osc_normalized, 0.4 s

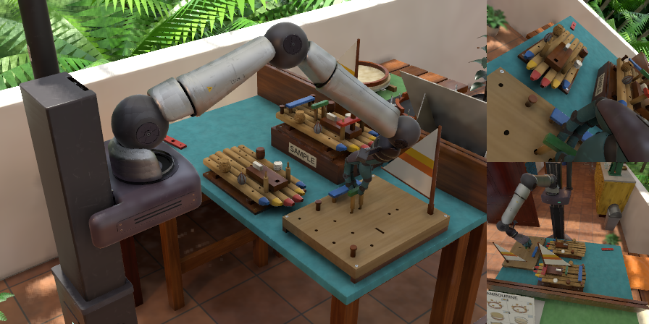R 597 -118 118, 0 0 -100, 1 100 0, 8, tips 15 35 124, 24 58 125, 6 58 125, -10 40 60, -21 40 54. Base. Camera -421 -1022 986, 51 70 -50, 80 -60 -3

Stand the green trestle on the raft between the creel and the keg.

[-0.152, 0.226, 0.288, 0.000, 0.000, 0.000, 1.00, 0.000, 0.000, 0.000, 0.000, 0.000, 0.000, 0.000, 0.000, 0.000, 0.000, 0.006, -0.010, -0.003, 0.006, -0.007, 0.000, 0.000, 0.000]
